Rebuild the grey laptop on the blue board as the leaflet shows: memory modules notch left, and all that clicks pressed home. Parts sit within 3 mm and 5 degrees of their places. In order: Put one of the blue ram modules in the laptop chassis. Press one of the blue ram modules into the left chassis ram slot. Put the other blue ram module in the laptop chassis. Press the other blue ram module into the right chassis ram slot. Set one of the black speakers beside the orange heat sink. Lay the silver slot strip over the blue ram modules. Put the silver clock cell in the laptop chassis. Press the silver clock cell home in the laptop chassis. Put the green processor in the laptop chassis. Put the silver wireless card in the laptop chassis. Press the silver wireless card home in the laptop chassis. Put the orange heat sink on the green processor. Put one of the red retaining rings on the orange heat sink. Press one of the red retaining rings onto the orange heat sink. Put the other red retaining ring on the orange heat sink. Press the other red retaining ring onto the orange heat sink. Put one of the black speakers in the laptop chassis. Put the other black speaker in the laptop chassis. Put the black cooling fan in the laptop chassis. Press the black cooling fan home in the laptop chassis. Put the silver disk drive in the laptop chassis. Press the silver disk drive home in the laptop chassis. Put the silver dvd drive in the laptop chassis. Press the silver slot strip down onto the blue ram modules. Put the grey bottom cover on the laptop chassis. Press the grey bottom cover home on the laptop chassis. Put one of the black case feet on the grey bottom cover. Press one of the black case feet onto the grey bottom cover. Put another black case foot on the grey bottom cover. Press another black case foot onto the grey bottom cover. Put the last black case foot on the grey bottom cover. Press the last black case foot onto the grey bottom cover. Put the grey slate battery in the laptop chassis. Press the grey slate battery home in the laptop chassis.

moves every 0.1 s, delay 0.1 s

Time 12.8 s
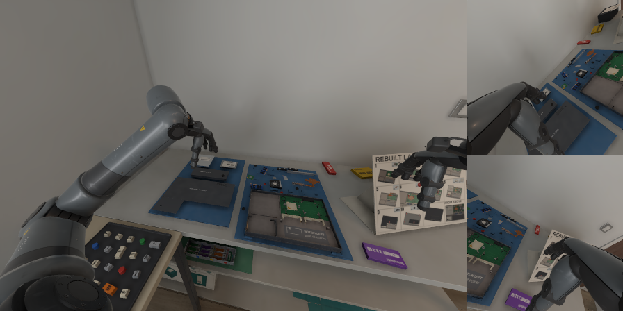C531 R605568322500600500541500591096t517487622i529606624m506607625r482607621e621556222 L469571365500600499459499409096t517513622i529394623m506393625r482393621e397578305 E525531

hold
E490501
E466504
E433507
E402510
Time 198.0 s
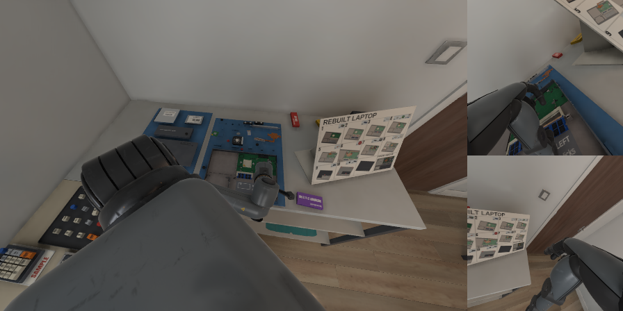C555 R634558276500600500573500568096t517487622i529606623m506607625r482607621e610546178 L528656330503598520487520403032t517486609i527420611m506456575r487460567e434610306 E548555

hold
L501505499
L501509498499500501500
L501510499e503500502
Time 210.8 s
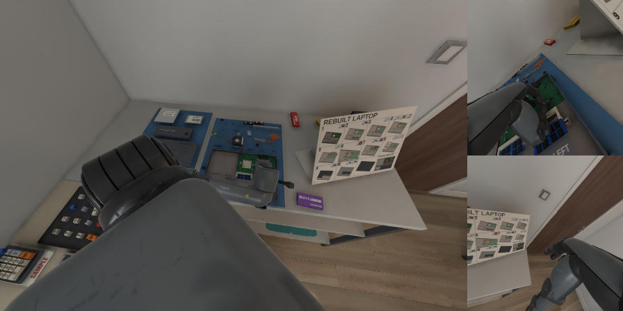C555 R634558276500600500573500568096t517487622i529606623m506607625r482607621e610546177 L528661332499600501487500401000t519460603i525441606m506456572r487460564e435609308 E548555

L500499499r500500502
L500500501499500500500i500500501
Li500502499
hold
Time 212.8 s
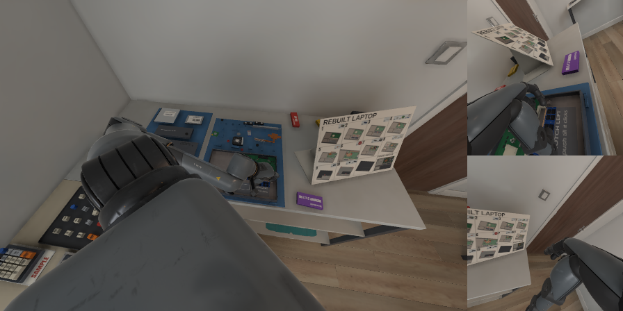C555 R634559276500600500573500568096t517487622i529606623m506607625r482607621e610546178 L526656323502600500408502460028t517483607i527423609m506456575r487460567e418583324 E548555

L498500492499526500500
L498504494499520500500
L499507496499514499500
L500506498500507500500
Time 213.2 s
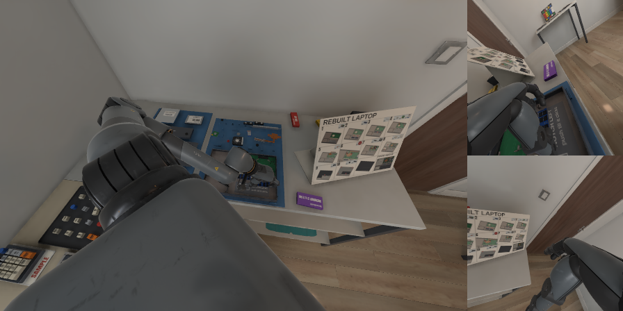C555 R634559276500600500573500568096t517487622i529606623m506607625r482607621e610546178 L526657319502600499400502494028t517483607i527423609m506456575r487460567e420572330 E548555

L500502500500502500500
hold
hold
hold
L500505500
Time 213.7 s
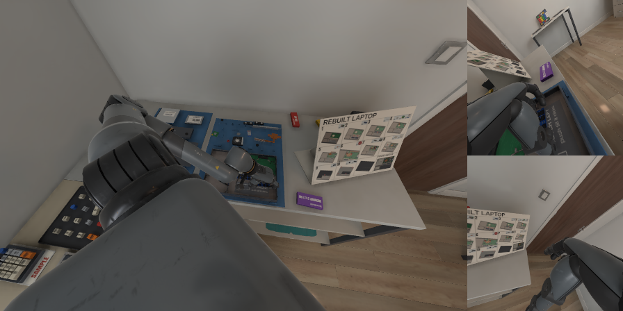C555 R634559276500600500573500568096t517487622i529606623m506607625r482607621e610546178 L526658319502600499400502498028t517483607i527423609m506456575r487460567e421571332 E548555

L500509501501500500500
L500510501
L500509500
hold
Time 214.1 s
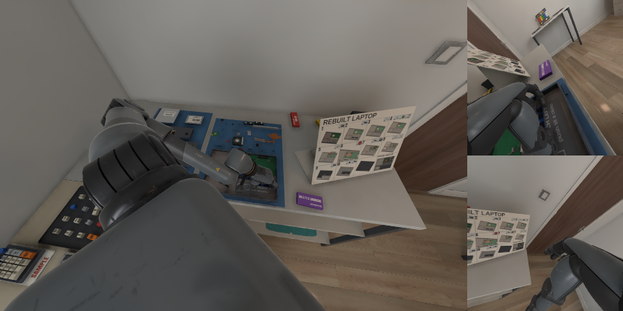C555 R634559276500600500573500568096t517487622i529606623m506607625r482607621e610546178 L526661320502600500400502498028t517483607i527423609m506456575r487460567e421574331 E548555

L499504500
Lt501501501
hold
hold
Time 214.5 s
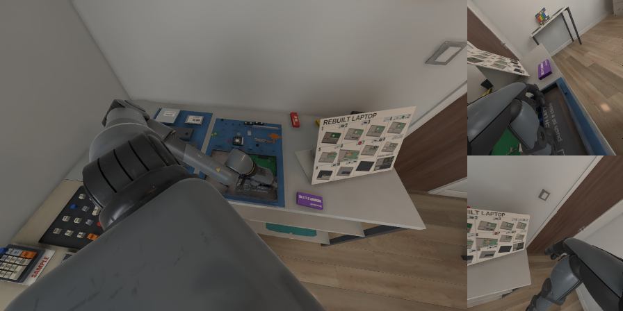C555 R634559276500600500573500568096t517487622i529606623m506607625r482607621e610546178 L526662320502600500400502498027t517483607i527423609m506456575r487460567e422574331 E548555

L500502503
L500501506
L500501506t500502501
L500501505
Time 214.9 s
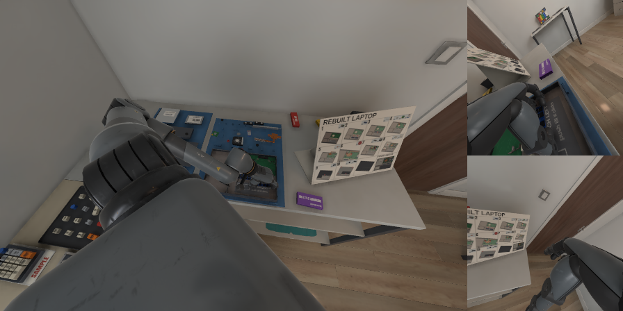C555 R634559276500600500573500568096t517487622i529606623m506607625r482607621e610546178 L526661321502600499400502498028t518484607i527423609m506456575r487460567e422573331 E548555

L499501504
L498501503
L499502503t499501501
L501502502
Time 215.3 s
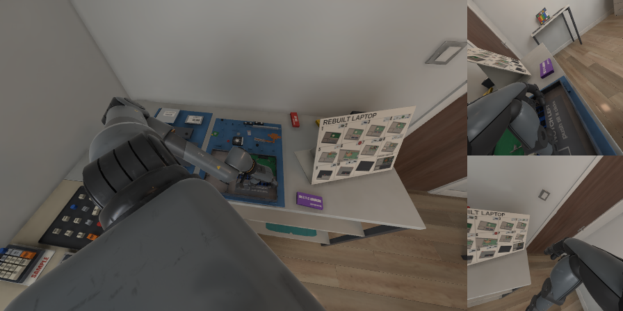C555 R634559276500600500573500568096t517487622i529606623m506607625r482607621e610546178 L526661322502600499400502498028t518484608i527423609m506456575r487460567e422573332 E548555

L502502502t498500501
L502502503
L500502503
L499502503
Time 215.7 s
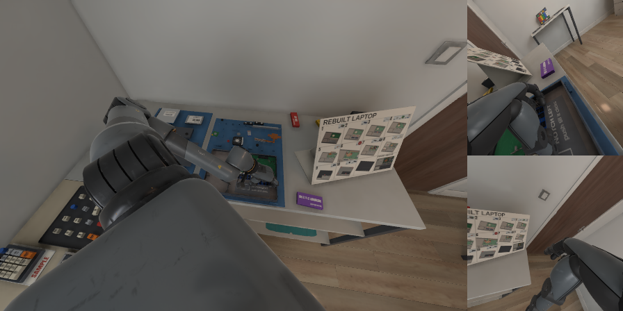C555 R634558276500600500573500568096t517487622i529606623m506607625r482607621e610546178 L527661322502600499400502498029t518485608i527423609m506456575r487460567e423573332 E548555

L499502503
Lt498500500
L499502503
hold
Lt497500500i500501500
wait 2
L499500503
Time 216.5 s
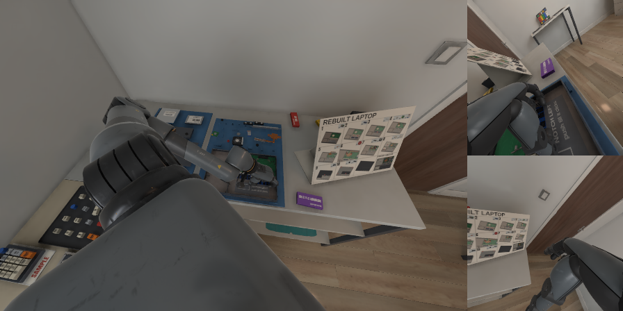C555 R634558276500600500573500568096t517487622i529606623m506607625r482607621e610546178 L526661323502600500400502498028t517484608i527424609m506456575r487460567e422573332 E548555

L499498502t498499501
L500497500
L499496498
L499490499500499499500
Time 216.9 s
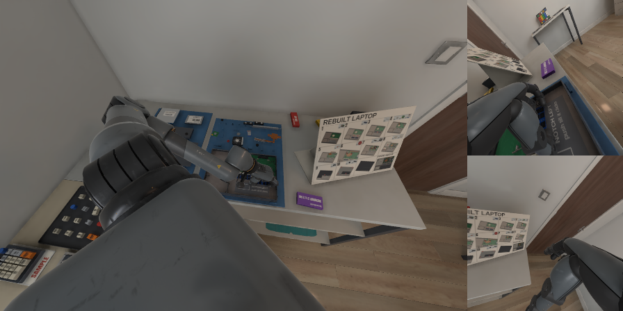C555 R634559276500600500573500568096t517487622i529606623m506607625r482607621e610546178 L526660322502600500400502498028t516484609i527424609m506456575r487460567e422572332 E548555

L500485500500495499500t500502500i500498500
L501489501501486499500t501503501i500497502e491507491
L500496503501477498500e488522481
L500499503501474497500t501502501i500498501
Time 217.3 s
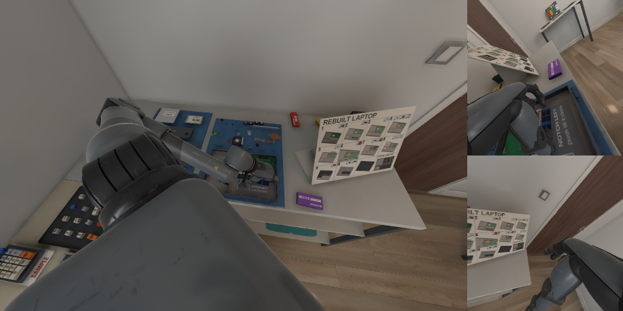C555 R634559276500600500573500568096t517487622i529606623m506607625r482607621e610546178 L526656323504600501402504483030t516485609i527422610m506456575r487460567e419572330 E548555

L500500504502473496500t501501500
L501500504502472496500
L501500504501472497500
L501500504502473498500e505533474
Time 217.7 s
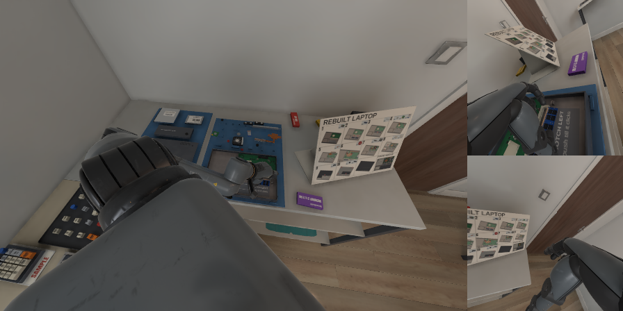C555 R634558276500600500573500568096t517487622i529606623m506607625r482607621e610546178 L526656325508600505417510445032t517487609i527421611m506456575r487460567e415586318 E548555

L501500504503473498500e511532475
L502501503503473498500e515533474
L502501503503473499500
L502500503503473499500
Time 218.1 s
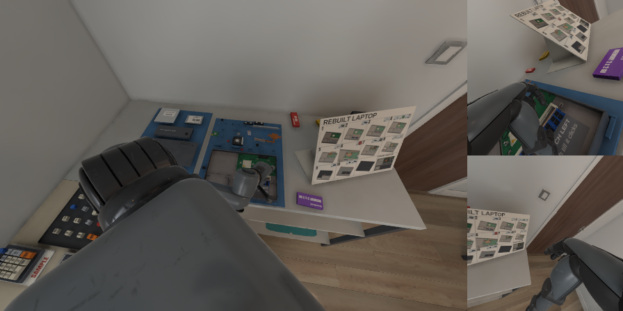C555 R634558276500600500573500568096t517487622i529606623m506607625r482607621e610546178 L527656327508599512447514416032t517487609i527421611m506456575r487460567e419601306 E548555

L502500503503474499500
L501501502503478499500
L501501502502483499500
L501501501501491500500e512507496
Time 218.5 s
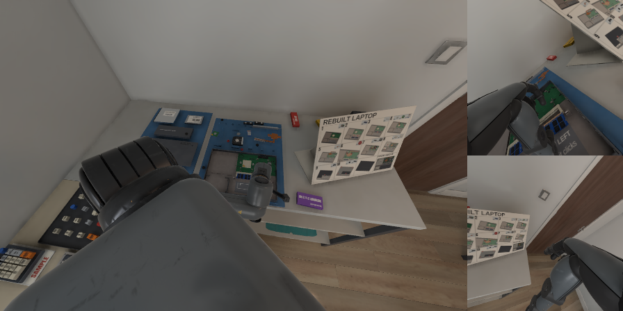C555 R634558276500600500573500568096t517487622i529606623m506607625r482607621e610546178 L527656328504598519481519404032t517487609i527421611m506456575r487460567e429612296 E548555

L500500500501497500500
L500500500
hold
hold
L505502498t500498498i500503498
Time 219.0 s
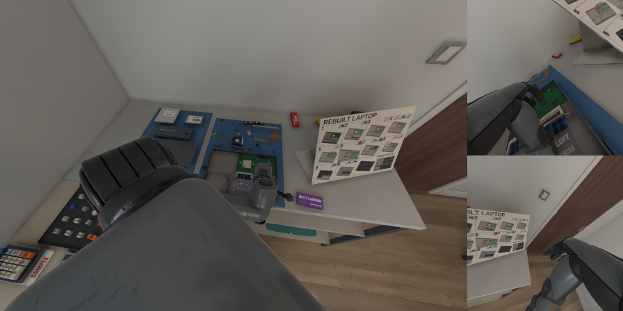C555 R634558276500600500573500568096t517487622i529606623m506607625r482607621e610546178 L527656328503598520486520403032t517487609i527421611m506456575r487460567e432614294 E548555

L509505496501500500500t500495499i499505499m500500499r500500499
L510507495t500498499i500502499m500500499r500500501
L509508495501500500500t500493499i499506498r500500499
L506508497t500501500i500499500m500500501r500500501
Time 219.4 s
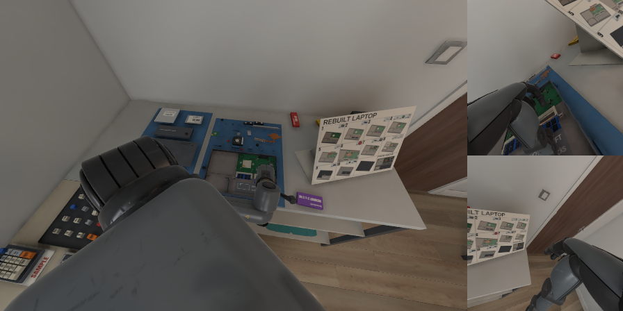C555 R634558276500600500573500568096t517487622i529606623m506607625r482607621e610546178 L530658327503598521486521403027t517483608i527424609m506456574r487460566e435616294 E548555

L502507500m500500501
L500505500
L499503500
Lt500503501
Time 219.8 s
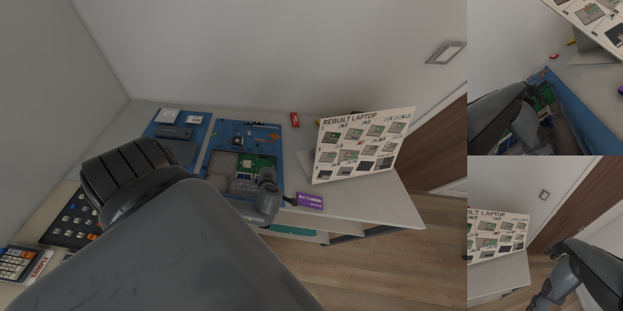C555 R634558276500600500573500568096t517487622i529606623m506607625r482607621e610546178 L532660326503598521486522403026t517482607i527424609m506456575r487460567e437616293 E548555

Lt500504501
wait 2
L499502501501500500500t501504501
L500501502502500500500
L500501503
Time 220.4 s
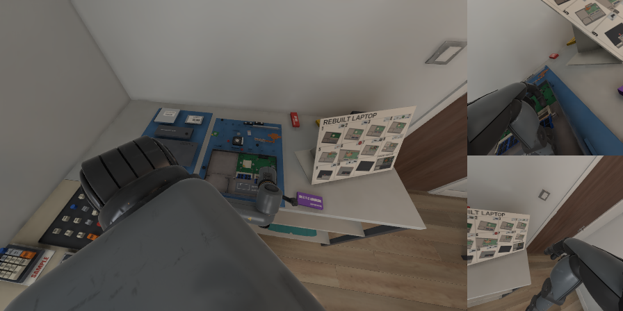C555 R634558276500600500573500568096t517487622i529606623m506607625r482607621e610546178 L532660327504598521486522403027t517483608i527424609m506456575r487460567e437616293 E548555

L500502503t500503500
L500502504
L500502504
Lt501500500
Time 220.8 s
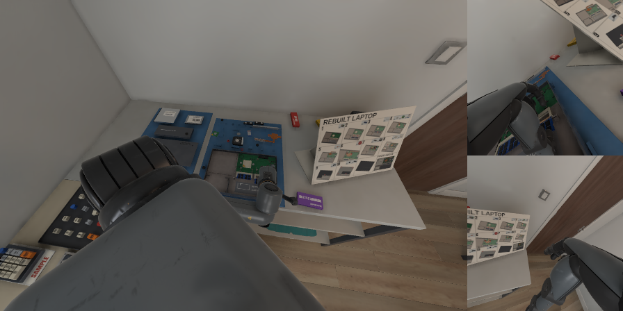C555 R634558276500600500573500568096t517487622i529606623m506607625r482607621e610546178 L532660328504597522486523404031t517487608i527424609m506456575r487460567e437616294 E548555

hold
Lt501499500
Lt501498499
hold
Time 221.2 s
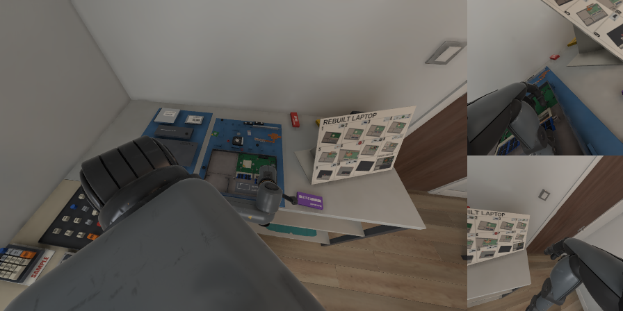C555 R634558276500600500573500568096t517487622i529606623m506607625r482607621e610546178 L532660328504597522486522404031t518487608i527424609m506456575r487460567e437616294 E548555

Lt500498499
hold
L498502501500500501500
L495501499498500502500
L491501499t499499500
